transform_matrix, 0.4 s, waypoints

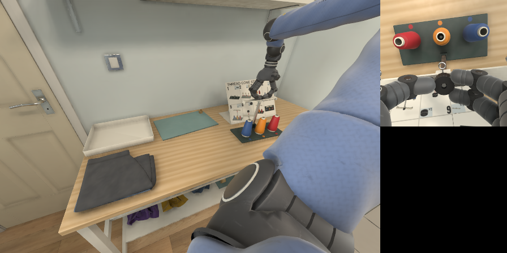R 262 -966 1005, 0 -1 -100, 71 70 0, 19, tips 0 -23 158, 15 19 160, -15 19 160. Base. Head -52 33. Camera 106 -79 1325, 52 -65 -55, -78 -62 0
matrix: -0.700 0.714 0.002 0.262 0.714 0.700 -0.006 -0.966 -0.006 -0.003 -1.000 1.005; gripper: 0.019; thumb: 0.000 -0.023 0.158; index: 0.015 0.019 0.160; middle: -0.015 0.019 0.160
base: 0.000 0.000 0.000
head: -0.901 0.580

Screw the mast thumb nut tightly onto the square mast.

matrix: 0.034 0.999 -0.005 0.261 0.999 -0.034 0.002 -0.965 0.002 -0.005 -1.000 1.004; gripper: 0.004; thumb: 0.000 -0.017 0.156; index: 0.015 0.015 0.158; middle: -0.015 0.014 0.158
head: -0.898 0.580
